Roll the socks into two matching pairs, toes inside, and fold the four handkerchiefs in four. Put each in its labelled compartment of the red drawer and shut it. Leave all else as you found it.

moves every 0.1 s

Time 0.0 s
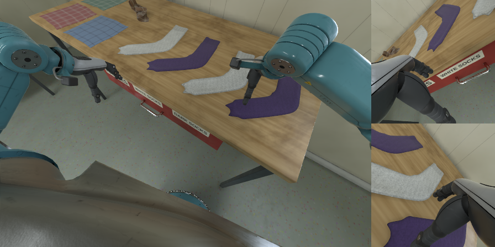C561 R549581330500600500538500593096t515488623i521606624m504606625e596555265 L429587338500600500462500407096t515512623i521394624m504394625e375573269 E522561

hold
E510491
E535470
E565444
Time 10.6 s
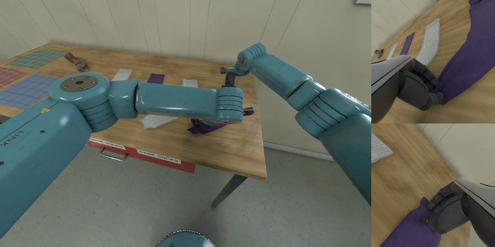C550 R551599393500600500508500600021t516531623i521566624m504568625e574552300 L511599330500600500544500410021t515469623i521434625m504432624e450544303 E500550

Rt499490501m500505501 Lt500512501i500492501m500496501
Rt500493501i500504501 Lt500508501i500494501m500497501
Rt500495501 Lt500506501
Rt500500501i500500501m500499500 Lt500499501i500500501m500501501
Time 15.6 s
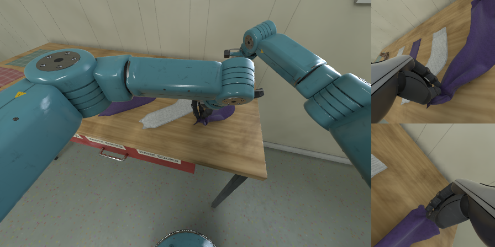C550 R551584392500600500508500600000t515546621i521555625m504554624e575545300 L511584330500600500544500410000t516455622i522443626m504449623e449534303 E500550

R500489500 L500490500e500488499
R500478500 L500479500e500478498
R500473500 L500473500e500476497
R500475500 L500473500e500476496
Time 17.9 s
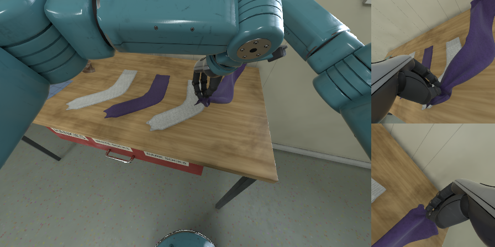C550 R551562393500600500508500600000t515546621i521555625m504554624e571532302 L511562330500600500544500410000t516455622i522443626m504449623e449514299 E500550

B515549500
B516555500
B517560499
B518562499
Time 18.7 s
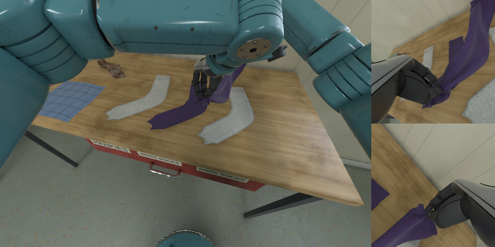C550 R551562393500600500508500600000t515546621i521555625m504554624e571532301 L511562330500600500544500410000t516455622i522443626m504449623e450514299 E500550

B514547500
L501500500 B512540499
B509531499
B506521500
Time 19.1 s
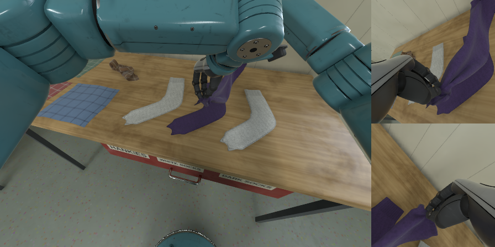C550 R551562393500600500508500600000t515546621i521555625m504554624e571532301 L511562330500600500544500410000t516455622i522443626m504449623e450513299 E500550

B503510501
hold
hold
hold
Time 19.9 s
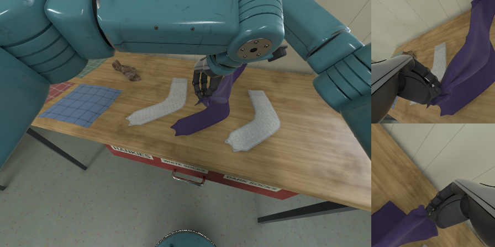C550 R551562393500600500508500600000t515546622i521555625m504554624e571532301 L511562330500600500544500410000t516455622i522443626m504449623e450513299 E500550

hold
hold
hold
hold
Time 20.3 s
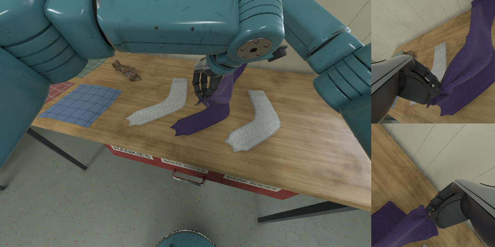C550 R551562393500600500508500600000t515546622i521555625m504554624e571532301 L511562330500600500544500410000t516455622i522443626m504449623e450513299 E500550

hold
hold
hold
hold
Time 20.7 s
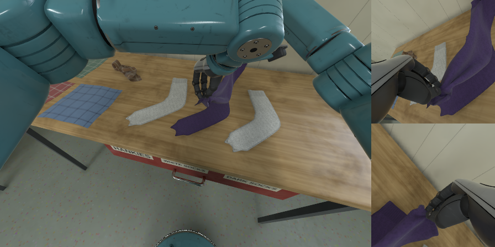C550 R551562393500600500508500600000t515546622i521555625m504554624e571532301 L511562330500600500544500410000t516455622i522443626m504449623e450513299 E500550

hold
hold
hold
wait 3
R503504498 L502504497
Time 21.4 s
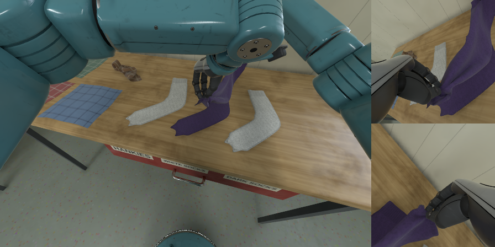C550 R551562393500600500508500600000t515546622i521555625m504554624e571532301 L511562330500600500545500410000t516455622i522443626m504449623e450514299 E500550

R505508495 L504508494
R506511494 L505511493
R506512494 L504511492
R504512494 L503512493
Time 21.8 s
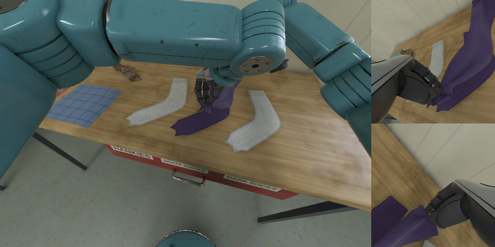C550 R554567390500600500508500600000t515546622i521555625m504554624e577536300 L513567327500600500544500410000t516455622i522443626m504449623e451515299 E500550

R503512495 L502512494
R502513496 L502512495
R501513497 L501512496
R500512498 L499513498
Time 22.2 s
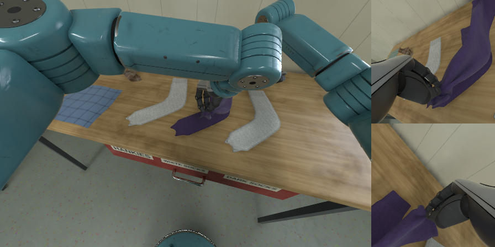C550 R555572388500600500508500600000t515546622i521555625m504554624e581540299 L514572325500600500544500410000t516455622i522443626m504449623e452518300 E500550

R498511500 L498513500
R494512502 L494512502
R490512504 L490510504
R486511506 L486510505
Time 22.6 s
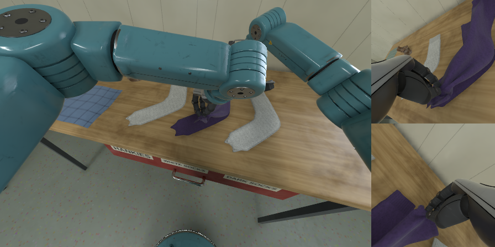C550 R551577390500600500508500600000t515546622i521555625m504554624e579542299 L510577326500600500544500410000t516455622i522443626m504449623e450521301 E500550

R485510506 L485511505
R486511506 L486512505e487502502
R487511505 L487512505
R488512504 L488512505
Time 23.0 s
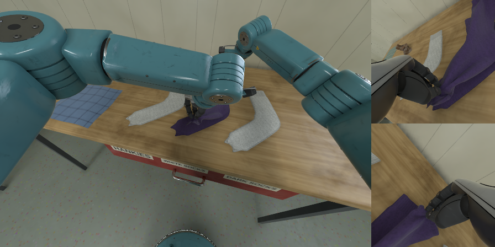C550 R545582392500600500508500600000t515546622i521555625m504554624e573543301 L505582329500600500544500410000t516455622i522443626m504449623e444523302 E500550

R489513504 L489512505
R490513504 L490512504
R491513504 L490513503
R491512504 L491513503
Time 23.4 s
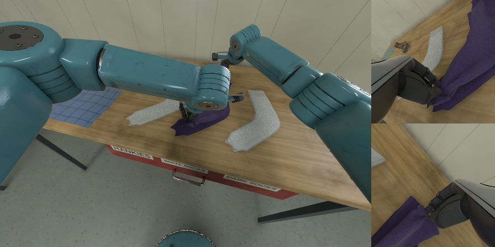C550 R541588394500600500508500600000t515546622i521555625m504554624e568545302 L500588330500600500544500410000t516455622i522443626m504449623e440526303 E500550

R492512503 L492512504
R493512503 L493512503
R494512503 L494512502
R494512502 L494511502
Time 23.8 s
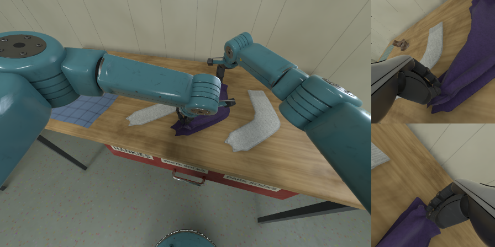C550 R538593395500600500508500600000t515546622i521555625m504554624e563546302 L497593332500600500544500410000t516455622i522443626m504449623e438529304 E500550

R495511501 L495511502
R496510502 L496510502
R497509502 L497509501
L498506500
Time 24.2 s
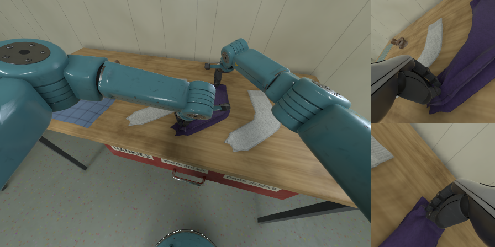C550 R537597396500600500508500600000t515546622i521555625m504554624e559547302 L496597332500600500544500410000t516455622i522443626m504449623e436531304 E500550

R499502500
hold
hold
R502501500 L501501498
R503502500 L502502497t504471483i497526487
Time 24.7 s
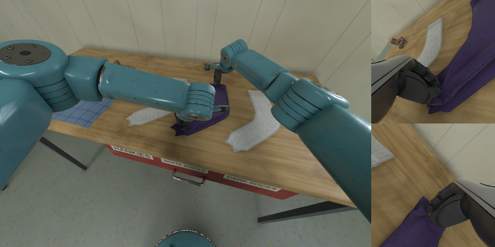C550 R537597396500600500508500600000t515546622i521555625m504554624e559548302 L496597332500600500544500410000t516455622i522443626m504449623e436531304 E500550

R503502500t503520490i498482492m500494497 L502502497t502479489i497520491m501505497
Rt501504499i499493498m500499500 L501501499t500495498i498509497m500499501
Rt501492502i502500500m500503501 Lt500507502i500501499m500494502
Rt503491503i504501500m501503502 Lt499509502i502500499m500493502
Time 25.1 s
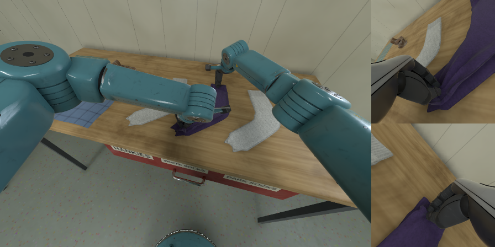C550 R537598396500600500508500600000t514543622i520556626m504555624e560548302 L496598331500600500544500410000t516456623i520443626m504447624e437532304 E500550

Rt502491503i502501500m500503502 Lt499510502i501500500m500494502
Rt501492501i501504500m500504500 Lt499508502i500497501m500496501
Rt500496500m500503500 Lt500504500m500497500
Ri500503500 Lt500502500i500498500
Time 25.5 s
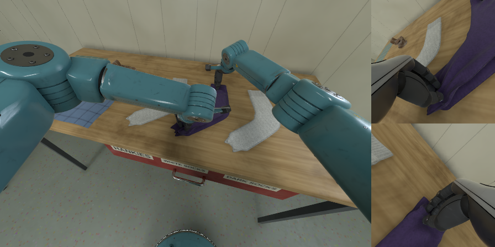C550 R538598396500600500508500600011t516533625i522559625m504559625e560548302 L496598331500600500544500410010t515466625i521441626m504441625e437532304 E500550

Rm500501500 Lm500499500
Rt500498500i499503500m500503500 Lt500502500i500497500m500498500
Rt500497500m500503500 Lt500503500i500496500m500497500
Li500497500
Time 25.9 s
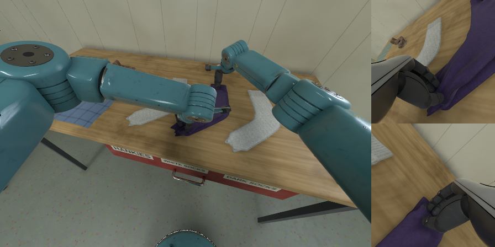C550 R537598396500600500508500600016t515531624i521562625m504562625e560548302 L496598331500600500544500410015t515468624i521438625m504438625e437532304 E500550

Ri500501500
Rt500498500i500503500m500502500 Lt500503500i500498500m500498500
Rt500497500i500503500m500503500 Lt500503500i500497500m500497500
Lt500503500
hold
Rt500498500i500502500m500502500 Lt500503500i500497500m500498500
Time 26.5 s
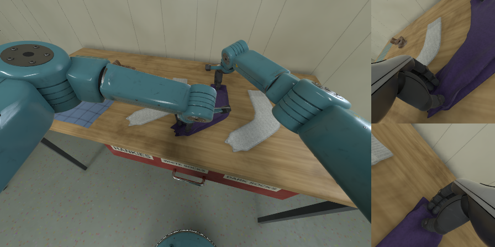C550 R537598396500600500508500600023t515528624i521565625m504566626e560548302 L496598331500600500544500410023t515472624i521435625m504434625e437532304 E500550

Rt500497500i500504500m500503500 Lt500504500i500496500m500497500
Rm500503500 Lt500503500i500497500
hold
Rt500497500i500502500m500502500 Lt500503500i500498500m500497500
Rt500496500i500503500m500503500 Lt500503500i500497500m500497500
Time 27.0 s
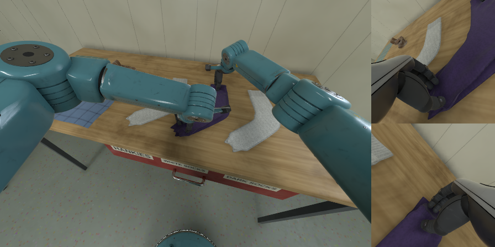C550 R537598396500600500508500600029t515525624i521569625m504569626e560548302 L496598331500600500544500410029t515475624i521431625m504431625e437532304 E500550

Lt500503500m500497500
hold
Rt500498500i500502500m500502500 Lt500504500i500497500m500498500
Rt500497500i500503500m500503500 Lt500506500i500497500m500497500
Rm500503500 Li500497500
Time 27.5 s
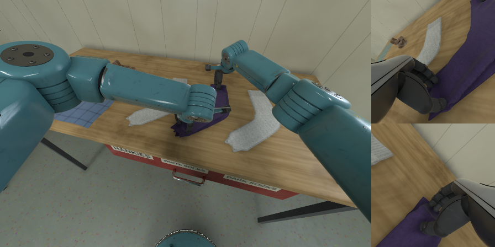C550 R537598396500600500508500600037t515521624i521573625m504573626e560548302 L496598331500600500544500410038t515480624i521427625m504427625e437532304 E500550

hold
Rt500498500i500502500m500502500 Lt500502500i500497500m500497500
Rt500496500i500503500m500503500 Lt500502500i500497500m500497500
hold
hold
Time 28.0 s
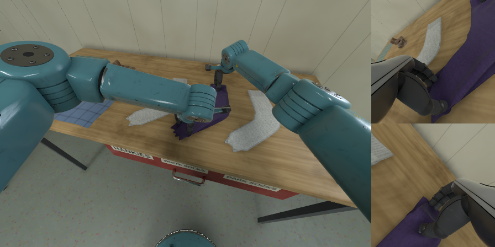C550 R537598396500600500508500600045t515517624i521577625m504577626e560548302 L496598331500600500544500410046t515484624i521423625m504423625e437532304 E500550

R499498500 L500498500
R499489500 L500489500e500490499
R499478500 L500478500
R499472500 L500472499
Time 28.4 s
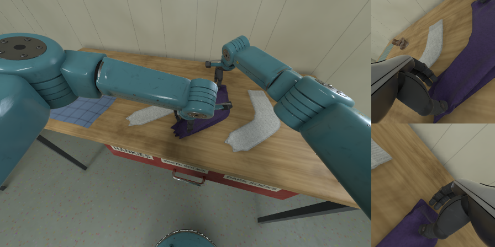C550 R537593396500600500508500600047t515516624i521577625m504577626e560546303 L496593331500600500544500410047t515484624i521423625m504422625e436528304 E500550

R499472500 L500472500
R499472500 L500472501
R499474500 L500474500
R499483500 L500483500
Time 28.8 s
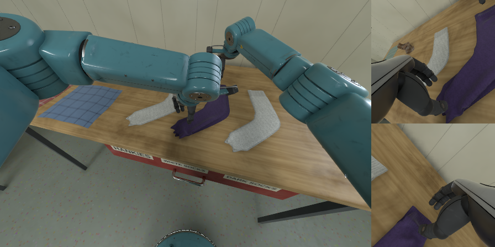C550 R537581396500600500508500600047t515516624i521577625m504577626e560540303 L496581331500600500544500410047t515484624i521423625m504422625e435523303 E500550

hold
R500500500
hold
B500499500
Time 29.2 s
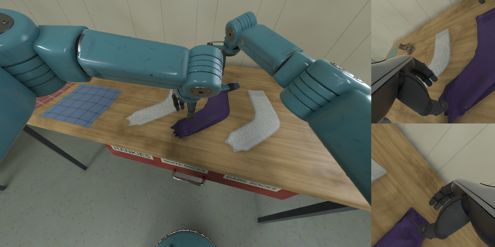C550 R537580396500600500508500600047t515516624i521577625m504577626e560539303 L496580331500600500544500410047t515484624i521423625m504422625e435522303 E500550

B498492500
B495480500
B491467500
B488455500
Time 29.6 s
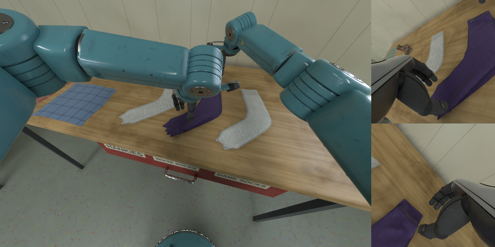C550 R537580395500600500508500600047t515516624i521577625m504577626e557539304 L496580331500600500544500410047t515484624i521423625m504422625e433522303 E500550

B486448500
B485445500
B485445500
B487449500
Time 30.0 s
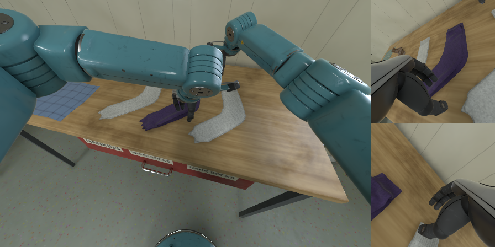C550 R537580396500600500508500600047t515516624i521577625m504577626e556539304 L496580331500600500544500410047t515484624i521423625m504422625e432522304 E500550

B489457500
B492468500
B495481500
hold
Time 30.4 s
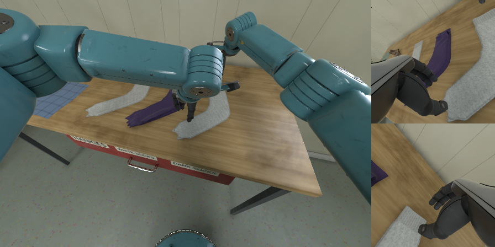C550 R536580396500600500508500600047t515516624i521577625m504577626e559539303 L496580331500600500544500410047t515484624i521423625m504422625e435522303 E500550

hold
R499510501500499500500t500502500i500499500m500499500 L499510498t500498500i500501500m500501500 B500500500
R501519501t501505500i500498500m500498499 L502519496500499500500t500495500i500503500
R503524502500499500500t501515498i500492499m500495499 L503524495t501485498i499509499m500505499
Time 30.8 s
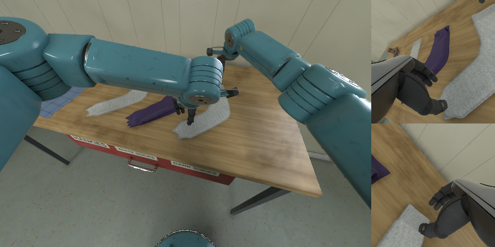C550 R537585396500600500507500600042t515519624i521576625m504576625e559541303 L497585330500600500545500411042t515481624i521425625m504423625e435524303 E500550

R500523502500498500500t500504500i500496500m500496500 L501524495500499500500t500496500i500504500m500505500
R499524502500498500500t500505500i500496500m500497500 L501524495t500494499i500504499
R501522502500498500500t501510498i500492499m500495499 L502522495500499500500t500504501i500499500m500501500
R501517501t500497500i500501500m500499500 L501517497
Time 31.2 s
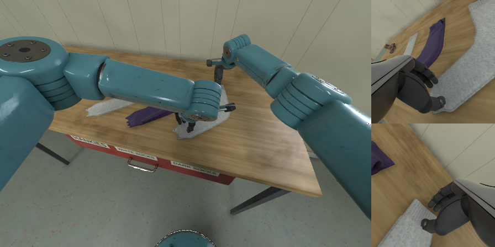C550 R537595397500600499504501600024t516530623i521568624m504571625e557545303 L497595328500600500546500411033t515476624i521429625m504428625e437530304 E500550

R499510500 L500510499t500504501i500498501
R500507500i500505501m500502501 L500507500
R500507500 L500507500e501500500
R500507500 L500507501
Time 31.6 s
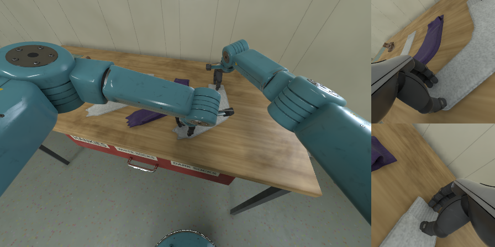C550 R537598397500600500504500600036t515522624i521573625m504572625e556547303 L497598328500600500546500411036t515478624i521427626m504427625e438532304 E500550

R500506500 L500506500
R500504500
hold
L500502500
Rt500502501i500498500m500498500 Lt500498500i500503500m500502501
Rt500507499i500495499m500497499 Lt500495499m500501500
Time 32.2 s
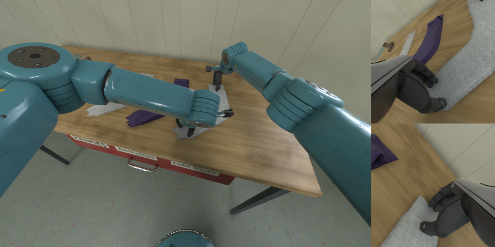C550 R537599397500600500504500600035t515522624i521572625m504572625e556547303 L497599329500600500546500411036t515478624i521428625m504428625e438533304 E500550

Rt501516497i500490498m500494499 Lt501487497i500508498m500503499
Rt501519495i500487497m500493498 Lt501481495i500512497m500505498
Rt501515496i500490498m500494499 Lt501483496i500512497m500506499
Rt501508498i500494499m500496499 Lt501485496i499511498m500506499
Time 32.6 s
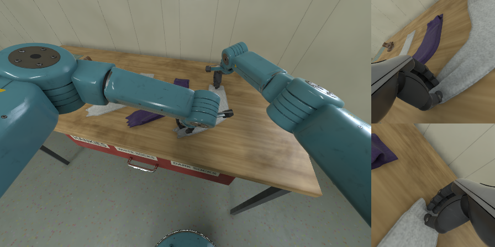C550 R537599397500600500504500600007t516540620i521560623m504564624e556547303 L497599328500600500546500411010t516461620i521439623m504433624e439533304 E500550

Rt500501500i500498500m500497500 Lt501489497i499508498m500506499
Rt500497502i500501501 Lt500495499
Ri500500501 Lt500498500i500504499m500503500
Rm500499501 Lt500500501i500503500m500501501
Rt500501500i500498500m500498500 Lt500499500m500501501
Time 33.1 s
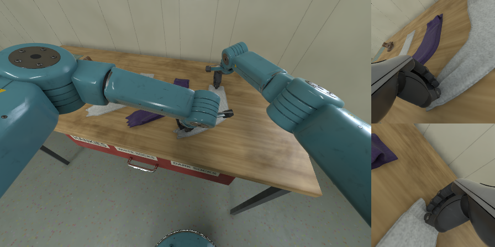C550 R537599397500600500504500600006t516539622i521558624m504561624e556547303 L497599328500600500546500411001t516457621i520442623m504439623e438533304 E500550

Rt500504499i500497499m500497500 Lt500498500i500504500m500502501
Rt500507498i500495498m500496499 Lt500496499i500505499m500502500
Rt501513495i500491497m500494498 Lt501494498i500507498m500503499
Rt502515493i499490496m500494498 Lt501491497i500508497m500504499
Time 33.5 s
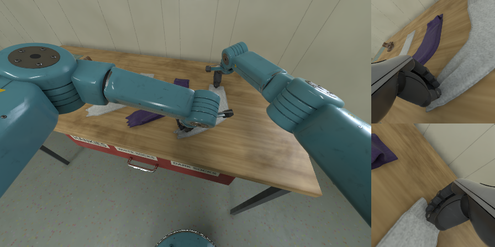C550 R537599397500600500504500600000t516546620i521554622m504556623e556547303 L497599328500600500546500411000t516457621i520443624m504442623e438533304 E500550

Rt502519490i499487494m501493497 Lt502485494i500512495m500505498
Rt503519490i499485493m501494498 Lt502481491i499515494m500506498
Rt504520489i499483492m500495498 Lt503475487i499520491m501507497
Rt505520489i499482492m500495498 Lt503474486i499521490m501507497
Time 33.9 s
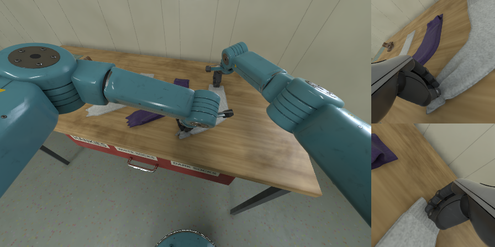C550 R537599397500600500504500600000t515551618i524552622m504552622e556547303 L497599328500600500546500411000t516456621i519443624m504445622e438533304 E500550

Rt504520489m500494498 Lt504473485i500522490
Lm500507497
Rt501488506i501505502m500504503 Lt503473485i499523489m500507497
Rt502491506i502501502m500500503 Li498524489m500507497
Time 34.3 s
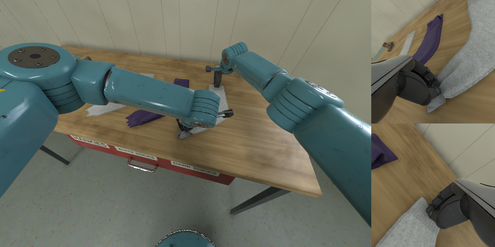C550 R537599397500600500504500600000t514549620i520555624m504553624e556547303 L497599328500600500546500411000t517455621i522443625m504448622e438533304 E500550

Rt502492506 Lt503473485
Rt501497504i500497501m500497501
Rt500502501i500495500m500495500 Lt504472484i499524488
Rt500505500i500494500m500495500 Li499525488
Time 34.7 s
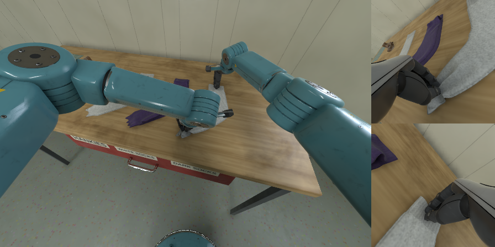C550 R537599397500600500504500600000t515543625i521553626m504551626e556547303 L497599328500600500546500411000t516454621i520443625m504448622e438533304 E500550

Ri500493499m500495500 Lm500506498
Rt501509496i499493497m500497498
Rt503526489i498482492m501490495 Lt504472484
Rt505539480i497475487m502486492 Li498526487m501506497
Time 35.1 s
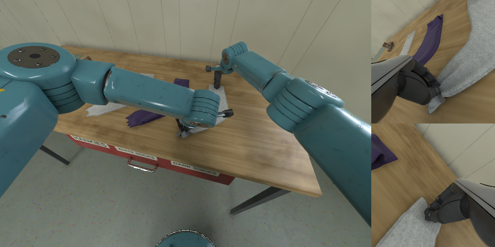C550 R537599397500600500504500600000t513543625i520548625m504547625e556547303 L497599328500600500546500411000t516454621i521442626m504449622e438532304 E500550

Rt507542478i497474486m502486493 Lt504472484
Li498526487
Rm502487492
Rt508539478
